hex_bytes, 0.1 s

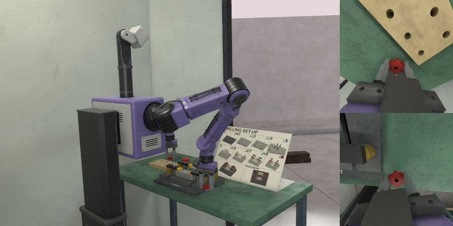R 156 561 1470, -1 100 0, 86 1 -50, 38. L -19 584 2078, 0 100 0, -98 0 18, 38. Base. Camera 613, -1 13 99, 100 4 0

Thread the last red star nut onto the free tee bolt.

8247E77BF8027FB64AFF78917EB7B38047FC6A9B41800800800
